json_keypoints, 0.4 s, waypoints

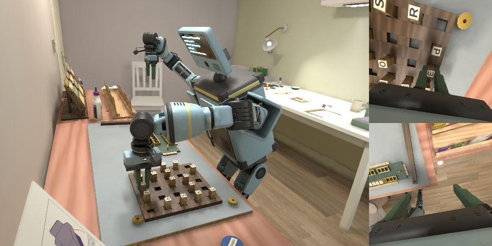R 365 -350 1257, 0 0 -100, 0 -100 0, 110. L 601 409 1034, 0 0 -100, 100 0 0, 17. Base. Camera 761 1087 1509, -38 -86 -35, -92 39 4
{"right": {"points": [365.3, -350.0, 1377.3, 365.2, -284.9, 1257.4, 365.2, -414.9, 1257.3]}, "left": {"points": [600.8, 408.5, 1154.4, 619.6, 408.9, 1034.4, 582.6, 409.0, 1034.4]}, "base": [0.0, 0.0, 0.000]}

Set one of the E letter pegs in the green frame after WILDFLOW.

{"right": {"points": [365.1, -350.0, 1377.4, 365.1, -284.9, 1257.4, 365.1, -414.9, 1257.3]}, "left": {"points": [600.5, 408.0, 1170.5, 611.3, 408.4, 1050.6, 590.8, 408.5, 1050.5]}, "base": [-0.1, 0.1, 0.000]}
